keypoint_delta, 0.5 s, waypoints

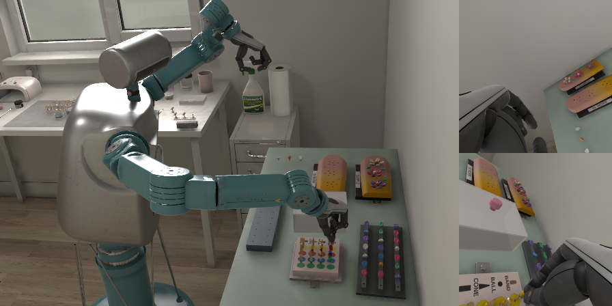R 185 813 1103, 5 100 3, 84 -6 54, 0, tips 12 40 125, 17 47 124, 6 43 68. L 29 544 1617, 0 100 0, -100 0 -9, 7, tips 18 -31 106, 18 -63 108, 7 -43 74. Base. Camera 879, -4 45 89, 100 9 0

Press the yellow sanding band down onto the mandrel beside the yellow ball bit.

R499504501499499499499500499t503510497i501495498m500501497 L500500500t500500500i501500500m500500500 B500500500
